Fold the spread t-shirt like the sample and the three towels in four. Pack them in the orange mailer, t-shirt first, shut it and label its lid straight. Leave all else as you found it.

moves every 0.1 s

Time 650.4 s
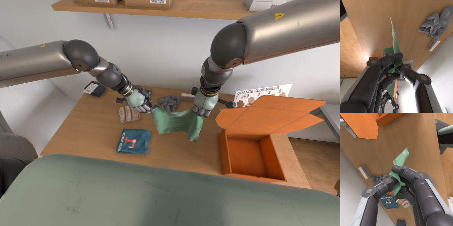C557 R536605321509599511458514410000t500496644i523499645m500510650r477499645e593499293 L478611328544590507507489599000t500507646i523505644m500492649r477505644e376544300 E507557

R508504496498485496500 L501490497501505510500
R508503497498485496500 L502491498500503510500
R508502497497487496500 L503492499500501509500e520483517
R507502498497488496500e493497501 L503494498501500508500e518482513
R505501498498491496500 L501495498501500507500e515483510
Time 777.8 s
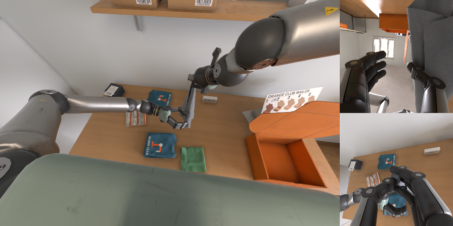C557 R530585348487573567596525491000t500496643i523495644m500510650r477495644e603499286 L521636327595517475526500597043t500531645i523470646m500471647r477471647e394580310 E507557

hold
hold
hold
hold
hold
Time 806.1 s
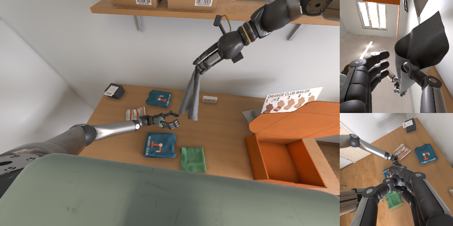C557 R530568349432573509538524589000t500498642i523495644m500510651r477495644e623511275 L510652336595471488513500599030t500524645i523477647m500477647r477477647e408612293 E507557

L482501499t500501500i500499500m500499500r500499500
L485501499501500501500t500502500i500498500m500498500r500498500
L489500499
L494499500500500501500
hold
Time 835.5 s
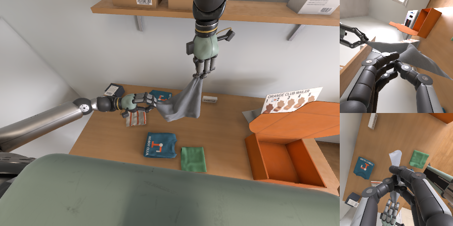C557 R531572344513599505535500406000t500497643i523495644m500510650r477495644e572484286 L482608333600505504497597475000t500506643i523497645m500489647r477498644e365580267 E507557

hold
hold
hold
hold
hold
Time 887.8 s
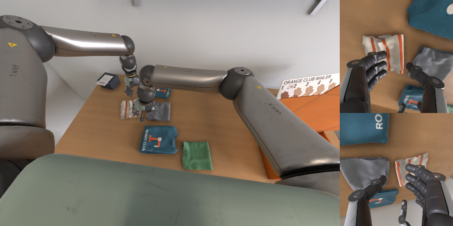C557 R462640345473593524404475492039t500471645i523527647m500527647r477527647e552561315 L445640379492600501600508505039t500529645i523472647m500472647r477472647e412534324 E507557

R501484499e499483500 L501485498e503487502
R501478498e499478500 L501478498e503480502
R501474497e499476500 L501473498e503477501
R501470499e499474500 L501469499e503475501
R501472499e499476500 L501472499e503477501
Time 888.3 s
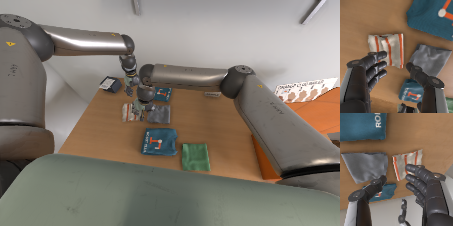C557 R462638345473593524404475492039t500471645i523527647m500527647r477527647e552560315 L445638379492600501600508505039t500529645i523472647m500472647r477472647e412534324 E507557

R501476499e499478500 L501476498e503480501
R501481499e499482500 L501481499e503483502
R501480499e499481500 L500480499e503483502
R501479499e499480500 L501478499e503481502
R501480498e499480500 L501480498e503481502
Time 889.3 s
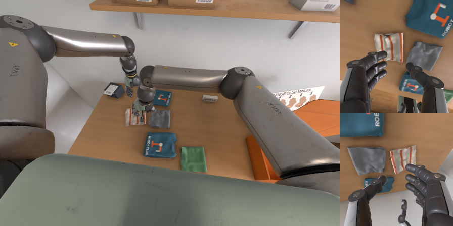C557 R462640345473593524404475492039t500471645i523527647m500527647r477527647e552561315 L445640379492600501600508505039t500529645i523472647m500472647r477472647e412534324 E507557

hold
hold
B499505500
B496515500
B494526500
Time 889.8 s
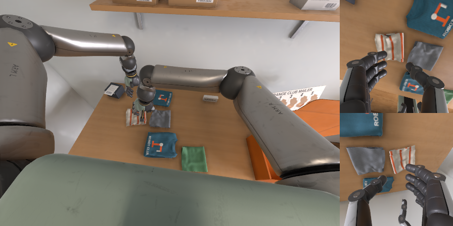C557 R461639345473593524404474492039t500471645i523527647m500527647r477527647e549561314 L444640379491600501600509505039t500529645i523472647m500472647r477472647e409534323 E507557

B492535500
B490543500
B487550500
B487554500
B486557500
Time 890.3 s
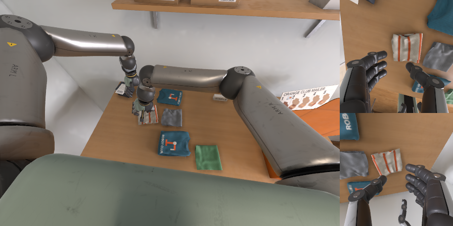C557 R461640345473593524404475492039t500471645i523527647m500527647r477527647e551561315 L445640379491600501600509505039t500529645i523472647m500472647r477472647e411534324 E507557

B486556500
B487556500
B488552500
B489546501
B490539501
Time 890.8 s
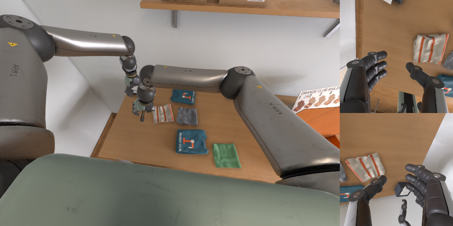C557 R462640345474593524404475492039t500471645i523527647m500527647r477527647e550561314 L445640379492600501600508505039t500529645i523472647m500472647r477472647e411534323 E507557

B493531500
B495520500
B497509500
hold
hold
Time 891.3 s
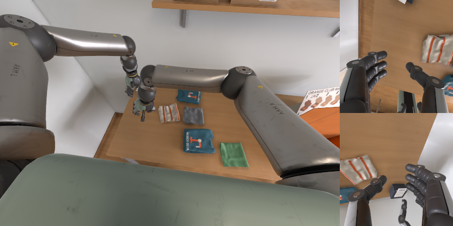C557 R463640345473593524404475492039t500471645i523527647m500527647r477527647e554561315 L446640379492600501600508505039t500529645i523472647m500472647r477472647e414534324 E507557

hold
hold
hold
hold
hold
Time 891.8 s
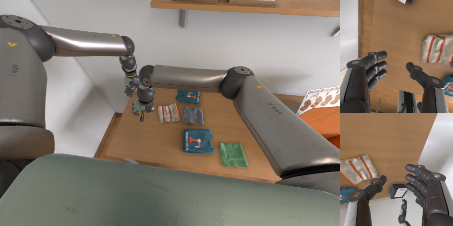C557 R461640345473593524404475492039t500471645i523527647m500527647r477527647e552560315 L445640379492600501600508505039t500529645i523472647m500472647r477472647e412534324 E507557

hold
hold
R509500499500497499500 L502500496500497500500
R517501498500493498500i500501500m500501500r500501500 L501501493500493499500t500501500
R525502499500490498500 L501502490501489499500
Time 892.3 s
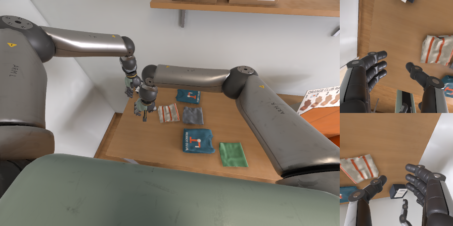C557 R465640345474594523404476487039t500471645i523527647m500527647r477527647e555560315 L445640378492600501599508510039t500529645i523472647m500472647r477472647e411535323 E507557

R531502499501487497500t500499500 L502502488501487499500i500499500m500499500r500499500
R537503499501485497500m500501500r500501500 L504502486500485499500
R540504499500484496500i500501500m500501500 L506503484500483499500t500501500
R539504499500483496500t500499500 L506504484501483499500
R538504499500483496500t500499500i500501500m500501500r500501500 L506505484501483499500i500499500m500499500r500499500
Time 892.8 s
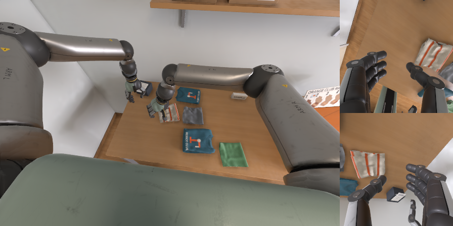C557 R484642345474595516410482460041t500470645i523529647m500528647r477529647e571559314 L447642371494600500592506538041t500530645i523471647m500472647r477471647e406537322 E507557

R536504499500483496500e523492497 L506504484500482499500
R534504499500483496500t500499500i500501500m500501500r500501500e520490497 L507504484500482499500t500501500i500499500m500499500
R533505499501483496500t500499500 L508504483501483499500
R532505499501483496500i500501500m500501500r500501500 L508504483501483499500t500501500i500499500m500499500r500499500
R530505498500483496500t500499500 L508504483500483498500t500501500
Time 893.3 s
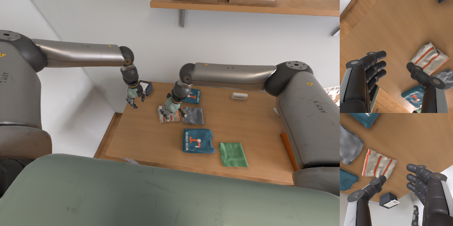C557 R501645344477597510425489435043t500469645i523529647m500529647r477529647e584555312 L450645363496600500577504564043t500531645i523471647m500471647r477471647e402541320 E507557

R528504497500483496500t500499500i500501500m500501500r500501500 L509505483500483498500t500501500i500499500m500499500
R526504497500483495500 L510505483501483499500
R524505497500483495500t500499500i500501500m500501500r500501500 L510505483501482499500t500501500i500499500m500499500r500499500
R521505497501483496500t500499500 L510505483501482499500t500501500
R519505497501483496500 L510505483500483499500e501505501
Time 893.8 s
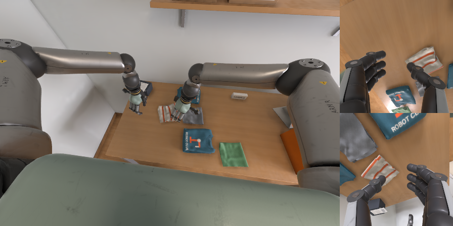C557 R516648343484599503452495413045t500468645i523530647m500530647r477530647e590552311 L455648354499600500549501587045t500532645i523470647m500470647r477470647e399545319 E507557

R517505496500483497500 L511504482500483498500e499503500
R515505495500483497500t500499500i500501500m500501500r500501500 L511505482500483498500t500501500i500499500m500499500r500499500
R514505495501483498500 L511505481499483498500
R514505495501483498500 L512504481499483498500
R514505495500483498500 L512505479499483498500
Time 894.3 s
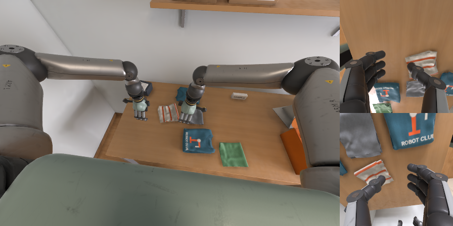C557 R524651341488599500483498402046t500467645i523531647m500531647r477531647e592550310 L461651344502600499518500598046t500533645i523469647m500469647r477469647e398548319 E507557

R514504496500483498500t500499500 L513505478499482498500t500501500
R513504496500483499500 L514505478499483498500
R512505495500482499500 L515505477499483498500
R512506495501483498500e499495501 L516504477499483498500
R511505496501483498500t500499500i500501500m500501500r500501500e498494502 L516505477499483498500t500501500i500499500m500499500r500499500
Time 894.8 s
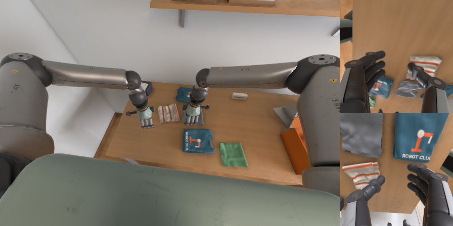C557 R531655339492600497516498401047t500467645i523531647m500531647r477531647e593548309 L469655333506600499485502599047t500533645i523469647m500469647r477469647e398553319 E507557

R510505496500483498500 L516506478499483498500
R510506496500483498500 L517505479500483498500
R509506496501483499500 L519506478499483498500
R508506496501483499500i500501500m500501500r500501500 L520506479499482498500m500499500
R507506496500482498500 L521507480499482498500
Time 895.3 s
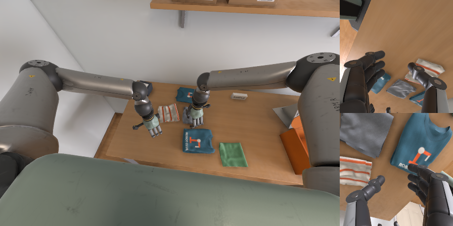C557 R536659338496600496547498412048t500466645i523532647m500532647r477532647e592547310 L479659321510599500453505588048t500534645i523468647m500468647r477468647e403560321 E507557

R506507496500482498500 L521507482499483498500
R505507497501483498500 L522507484499483498500
R504508497501483498500t500499500 L523508485500483498500t500501500i500499500r500499500e520512507
R502509497500483499500 L524509487500483498500e522512507
R502510497500483498500i500501500m500501500r500501500e488500504 L525510489499483498500m500499500e522514505
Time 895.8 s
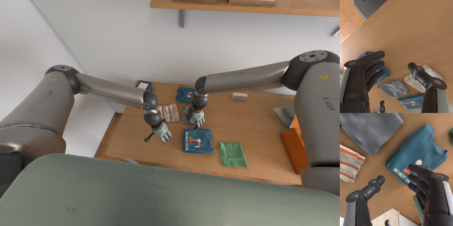C557 R538663337502600495573496432049t500466645i523533647m500532647r477533647e589547311 L491663313513599503428508569049t500534645i523468647m500467647r477468647e413566324 E507557

R499510498499483497500t500499500 L527511490498483497500t500501500i500499500e523516503
R496512498497483497500t500499500 L528513490498484497500t500501500i500499500r500499500
R493515496496483496500m500501500 L530515491498484497500
R491517496497484496500t500499500i500501500m500501500r500501500 L531517491498484497500t500501500i500499500m500499500r500498500
R489520496497483496500t500499500e471519506 L533520491498484497500t500501500
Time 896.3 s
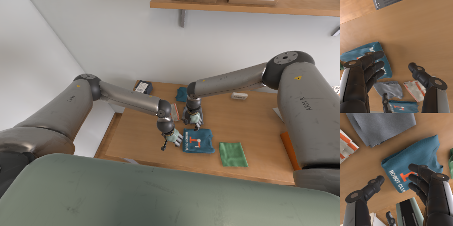C557 R536671336510599492590488459051t500465645i523533647m500533647r477533647e577550314 L507671309517598503411514542051t500535645i523467647m500467647r477467647e427577325 E507557

R487520496497483496500i500501500m500501500r500501500e471522504 L534521491499484496500i500499500m500499500
R486520495497485496500t500499500e471522502 L533520491499485496500t500501500
R487518496498487497500e474521501 L529517492499487497500
R489514497498490498500e481518499 L523514494499490498500
R492510498499493498500e484515499 L517510495499493499500
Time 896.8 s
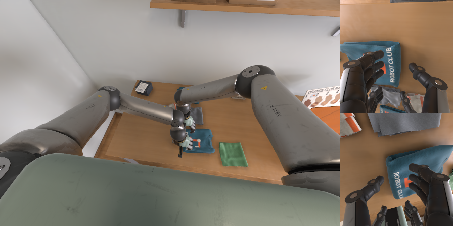C557 R529681334518598490597480485052t500464645i523534647m500534646r477534647e563561315 L523681305521598505404520518052t500536645i523466647m500466647r477466647e440588322 E507557

R496505498500496499500e490509500 L509505497500496499500
Re498505500
R500499499500500500500
hold
hold
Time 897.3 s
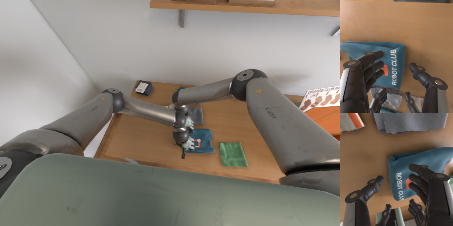C557 R528683334520598490597479489052t500464645i523534647m500534646r477534647e562563315 L526683305522597506403521514052t500536645i523466647m500466647r477466647e442589321 E507557

hold
hold
hold
L499500500
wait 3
R500500499 L500500499
R501501499 L500502499
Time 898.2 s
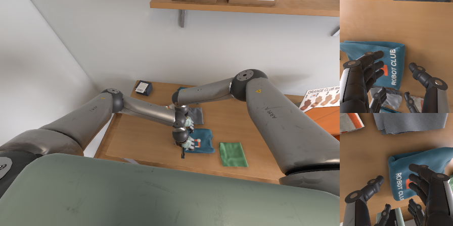C557 R528683334520598490597479489052t500464645i523534647m500534646r477534647e562563315 L525683305522597506403521514052t500536645i523466647m500466647r477466647e442589321 E507557

R501503499500500499500 L501503499499500499500
R501504500 L501504500
R500505499500500499500 L501505501500500499500
R501506499500500498500 L501506500500500498500
R502506499 L500506500
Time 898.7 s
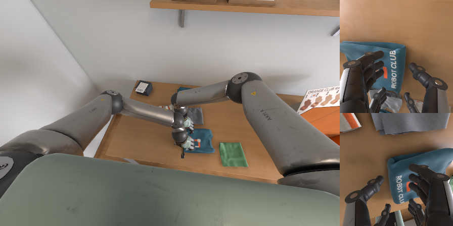C557 R529686335522597490597477489052t500464645i523534647m500534646r477534647e559565315 L526686305524597505404523514052t500536645i523466647m500466647r477466647e440591320 E507557

R501505499500499499500 L500506500499501499500r500501500
R501505499500499499500 L501505500499501499500
R501505499500500499500t500501500i500499500 L501505499500500498500t500499500i500501500m500501500
R501506499500500499500m500499500r500499500e495510498 L501506499
R501506499500500499500e495510498 L501506499499500499500r500501500
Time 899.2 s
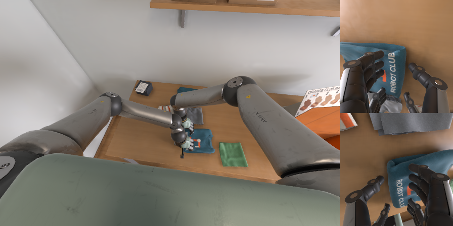C557 R530690335524596490596475490052t500465645i523534647m500534646r477534647e557568314 L527690306526596504404525514051t500535645i523466647m500466647r477466647e439593319 E507557

R501506499500500499500t500503500i500498500m500498500r500498500e495509498 L501507499t500496500i500502500m500502500r500503500
R501507499t500501500m500499500r500499500 L501507499t500498500r500502500
R501506499t500503500m500499500r500499500 L501506499t500497500i500502500
R501505499t500506499i500496500m500497500r500496500 L501505499i500502500r500502500
R501503499500500499500t500503500i500497500r500497500e498508497 L502503498500500499500i500501500
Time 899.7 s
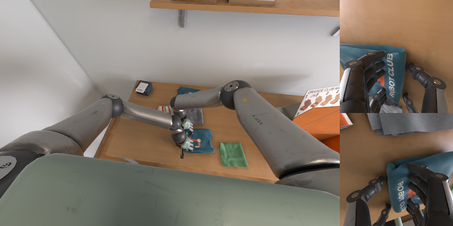C557 R530693335525596490596474490046t500469645i523531647m500532647r477531647e556572313 L527693306527596503404526514047t500533645i523469647m500468647r477469647e439595318 E507557

R502501498500500498500t500502500i500498500m500498500r500499500 L502501498500500498500t500495499i500503499m500503499r500504499
R503500498500500497500t500506499i500496499m500496499r500497499 L502500499500500497500t500497500i500503500m500503500
R503500499500500497500t500502500i500497500m500497500r500497500 L503500499500500497500t500495500i500505500m500505500r500505500
R503499498500500497500t500504500i500495500m500495500r500495500 L503500499500500497500t500496500i500505500r500505500
R503499498500500496500t500504500i500496500 L503500499500501496500t500495500i500505500m500504500
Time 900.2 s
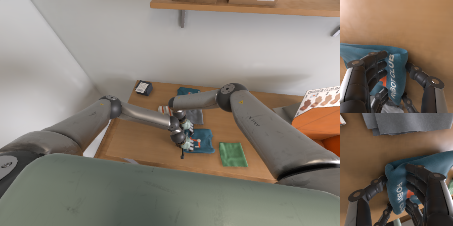C557 R532693334531595489594468490037t500472644i523526647m500527646r477527646e554574312 L529694305532595503406531514037t500528645i523474647m500473646r477474647e438595317 E507557

R503499499500499496500i500495500m500496500r500496500 L503500499500501495500t500495500i500505500m500505500r500505500
R502499499499499496500t500504500i500495500m500495500r500495500 L503500499500500496500i500505500r500504500
R502499498499500497500t500503500 L501499499499500497500t500497500m500504500
R501499498500500498500t500501500i500499500m500499500r500499500 L501499498499500497500i500501500m500501500r500501500
R502499499t500507498i500497499m500497499r500497499 Lt500493498i500503499m500503499r500503499
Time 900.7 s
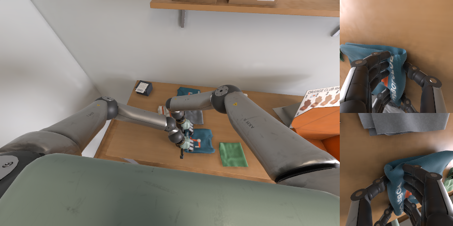C557 R533693334536593489593463491028t500476644i523521647m500522646r477522646e549575311 L530694305538593501408537514028t500523645i523479647m500477646r477479647e434596317 E507557

Rt500511497i500494499m500495499r500495499 Lt500489496i500506498m500505498r500506498
Rt500512496i500494498m500494498r500494498 Lt500488496m500506498r500507498
Rt500509497i500494499m500495499r500495499 Li500505499m500505499
Rt500505499 Lt500497500i500502500m500502500r500502500
Rt500500501i500499500m500499500 Lt500501502m500500501
Rt500497502i500500501m500500501r500500501 Lt500503502i500500501r500500501
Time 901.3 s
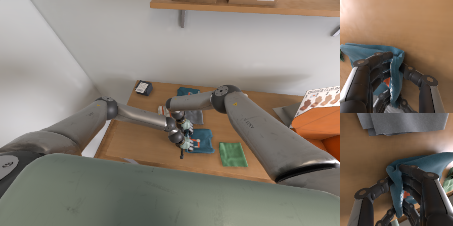C557 R533693334536593489592463491012t500488641i523514645m500517645r477517645e549575311 L530694305538593501408537514012t500512641i523485645m500483645r477485645e433596317 E507557

Rt500497502i500501501 Lt500504502i500499501r500499501
Rt500497502r500501501 Lm500500501r500500501
hold
Rt500498501 Lt500502501
hold
Lr500499500
Rt500498500i500501500m500501500 Lt500502500i500499500
R501499499500500499500t500498501m500500501 L501499499t500502500
R502498499i500502501 L502498499t500502501i500499501
R502498498500500499500t500500501i500499501 L502498499500500499500t500500501i500501501m500501501r500501501
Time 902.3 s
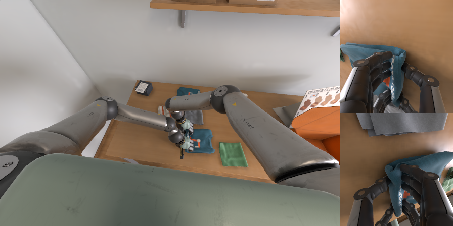C557 R533693334537592489592462491018t500482645i523516646m500518647r477517646e549575311 L530693305538593501408537514019t500518644i523483646m500482646r477483646e434596317 E507557

R502498498500500499500i500501500 L502498499i500500501m500501500r500501500
R502498498500500499500t500506498i500497499m500497499r500498500 L502498499500500499500t500494498i500503499m500504499r500503499
R502498499t500511496i500495498m500494498r500495499 L502498499t500488496i500506498m500507498r500506498
R502498499t500513495i500493498m500493498r500493499 L501499499500500499500t500487495i500507498m500507498r500507498
Rm500494498 Li500506498
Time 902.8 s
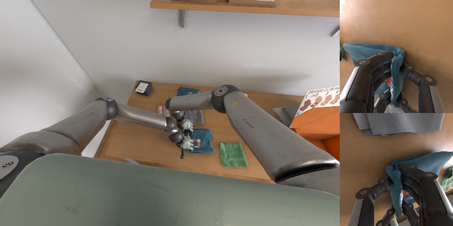C557 R534693334538592489592461491008t500488643i523513645m500514646r477514646e549575311 L531693305540592501409539514007t500511643i523487646m500486646r477488645e433596316 E507557

Rt500508497i500495499m500495499r500496499 L500499499i500504499m500505499r500505499
R500499499m500494499r500496499 Lt500494498i500504499
hold
R500498499t500507498i500497499 L500499499t500493497m500506498
Rr500497499 Lt500493497r500503499
Ri500497499m500493498 L500498499i500503499r500504499
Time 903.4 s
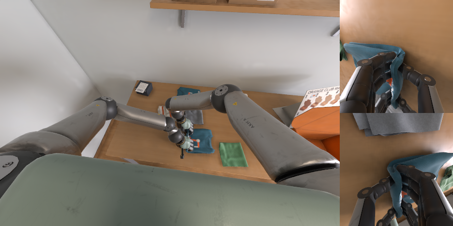C557 R534692334538592489592461491006t500490643i523509645m500514647r477511645e549575312 L531692305540592501409539514006t500510643i523490645m500487646r477490645e433596316 E507557

Rt500508497r500496499
Ri500496499
R501498499
Rm500492497 L501499499
R500498499
L500498499
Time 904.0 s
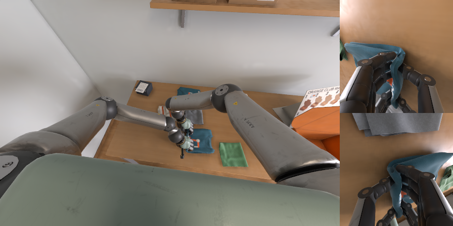C557 R534692334538592489592461491006t500490643i523508645m500514647r477510645e549574312 L531692305540592501409539514006t500510643i523491645m500487646r477491645e433596317 E507557

hold
Rt500509496
hold
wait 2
R501497499 L501497498
R501494498 L501495498e502496503
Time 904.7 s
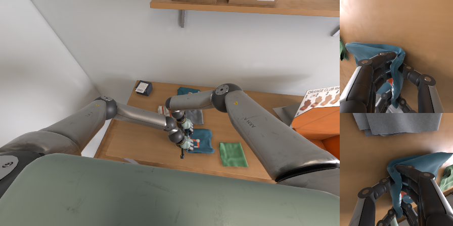C557 R534691334538592489592461491006t500491643i523508645m500514647r477510645e549574312 L531691305540592501409539514006t500510643i523491645m500487646r477491645e433596317 E507557

R502492498 L502493499e503494504
R503492499500500499500 L502492499
R503491499 L502490499
R502489499 L502490499
R502488499 L502489499t500492497
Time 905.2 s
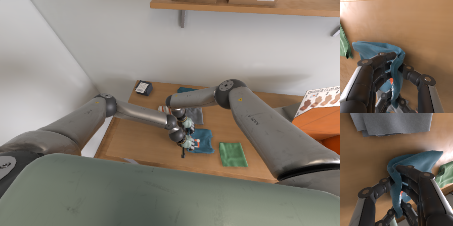C557 R535686334539592489591460491006t500491643i523508645m500514647r477510645e551571313 L532687305540592501409539514006t500510643i523491645m500487646r477491645e433593318 E507557

R502489498 L502489499
R503490498 L502490499
R502491499 L502491498m500507498
R502493499 L502493498
R501495499 L501495499
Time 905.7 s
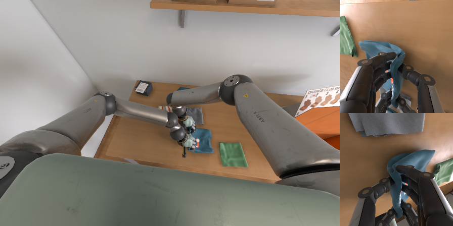C557 R536682334538592489591460491006t500491643i523508645m500514647r477510645e554567314 L533682305540592501409539514006t500510643i523491645m500487646r477491645e434592319 E507557

R501497499 L501497499
hold
hold
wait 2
R501495498500500501500 L501496499
R503491498500500502500 L503491499501500502500
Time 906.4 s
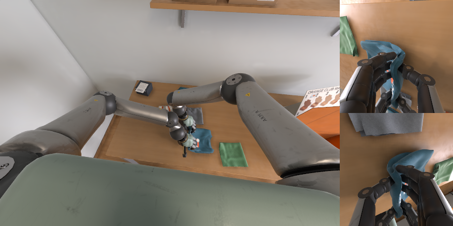C557 R536680334538592488592461491006t500491643i523508645m500514647r477510645e555566314 L533681305540592501409539514006t500510643i523491645m500487646r477491645e434591319 E507557

R505487499501501503500 L505487498501500503500
R507484499501501503500 L506484498500499503500
R508482498500501503500 L506482499500499503500
R507481498500501504500 L506480498501499504500
R506480498501501504500 L505479498501499504500e520484508
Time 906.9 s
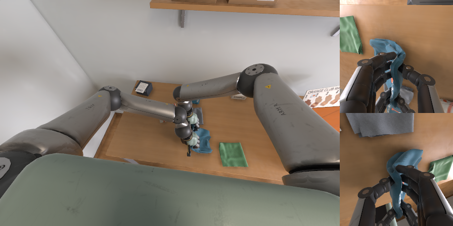C557 R540672333531594489594467489006t500491643i523508645m500514647r477510645e565559315 L536672304534594503407533513006t500510643i523491645m500487646r477491645e441587322 E507557

R506479498501501504500 L505479498500499504500e519484507
R505479498500500503500 L504480498500499505500
R503479499500500503500 L504479498500499504500
R502479499501501504500e513479498 L502479499501500504500e508493503
R503480498500501504500e511475498 L501479499501500504500e516484504
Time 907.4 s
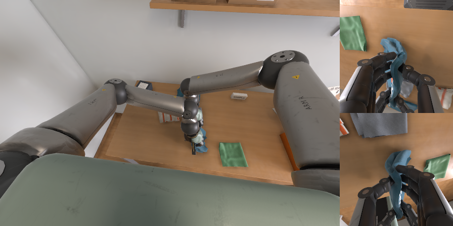C557 R541661333524596490596474487006t500491643i523508645m500514646r477510645e575549314 L537661304527596504404526512006t500510643i523491645m500487646r477491645e449580325 E507557

R502480498500500504500e511479497 L502479498501500505500e519473508
R502479499500500504500 L502479499500500505500e520468507
R502479499500500504500 L503479499500500504500e517466506
R501479499500500504500 L502479498501500504500e517466504
R501479499501500504500 L501479498501500504500e517466502
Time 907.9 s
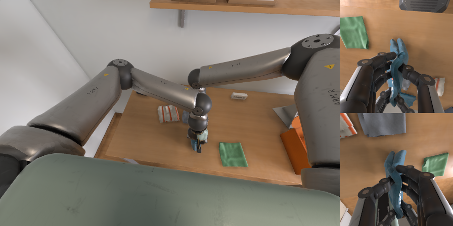C557 R542649333517598491598482488006t500490643i523508645m500514646r477510645e583539312 L538649304519598505403518513006t500510643i523491645m500487646r477491645e459563328 E507557

R501479498501500504500r500497499 L501479499500500504500e514466501
R501479498500500504500 L501479499500500504500e514468499
R501479499500500504500e506495496 L501478499500500504500e514467497
R500479500500500504500e513489493 L500479498500500504500e513466496
R501479499501500504500 L500479499501500504500e513467494
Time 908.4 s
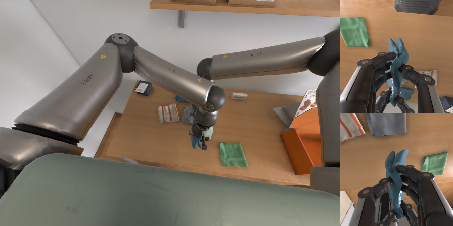C557 R543638333509599492599490488006t500490643i523508645m500514646r477509645e591532308 L539639304511599505401511513006t500510643i523491645m500487646r477491645e467544327 E507557

R500480498501500504500 L500480499501500504500e509475495
R499482498500500503500 L500481499500500503500e508477494
R499486499500500502500 L500486499500500503500e506480495
R499490499500500502500 L499490499e506486495
Le501492498
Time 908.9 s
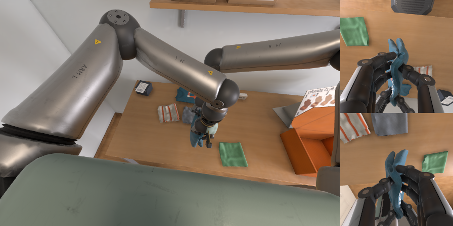C557 R543631333504600492599495488006t500490643i523508645m500514646r477509645e596527305 L539631304506600506401505513006t500510643i523491645m500487646r477491645e471532324 E507557

hold
hold
hold
hold
hold
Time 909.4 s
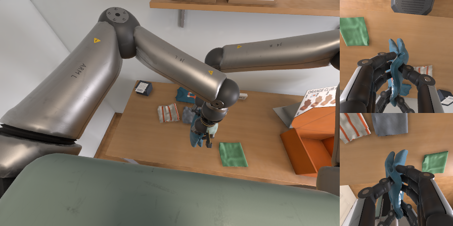C557 R543631333504600492599495488006t500490643i523508645m500514646r477509645e596527305 L539631304506600506401506513006t500510643i523491645m500487646r477491645e471531324 E507557

R497499499 L498499499
hold
hold
hold
hold
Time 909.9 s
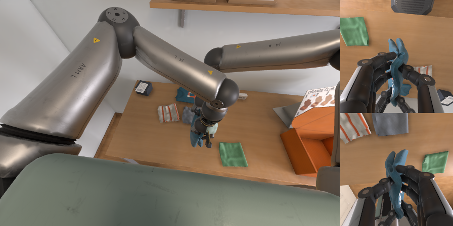C557 R542631333504600492599495488006t500490643i523508645m500514646r477509645e596527305 L539631304506600506401506513006t500510643i523491645m500487646r477491645e471531324 E507557

hold
hold
hold
hold
hold
